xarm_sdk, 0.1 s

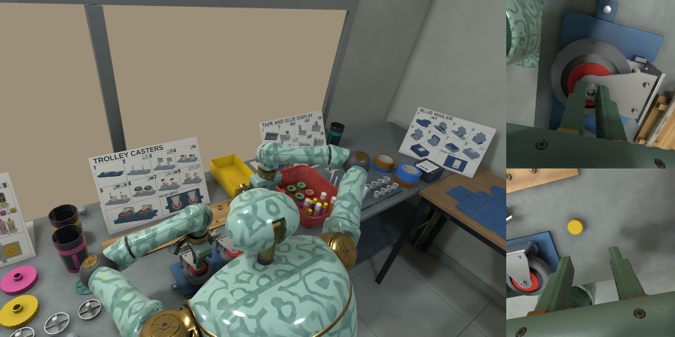R 469 -254 176, 1 0 -100, -1 -100 0, 40. L 394 48 80, -1 0 -100, 100 -1 -1, 12. Base. Camera -184 315 926, 64 -50 -58, -55 -83 10
right.set_servo_cartesian([469.1, -254.3, 175.7, -179.9, -0.5, -0.5])
right.set_gripper_position(307)
left.set_servo_cartesian([394.0, 47.8, 80.3, -179.5, 0.3, 89.6])
left.set_gripper_position(96)
base.move(0.0, 0.0, 0.0)

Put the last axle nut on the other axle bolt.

right.set_servo_cartesian([468.9, -254.3, 175.8, -179.9, -0.5, -0.5])
left.set_servo_cartesian([393.8, 47.7, 79.9, -179.5, 0.0, 95.7])
left.set_gripper_position(62)
base.move(0.1, -0.2, 0.0)
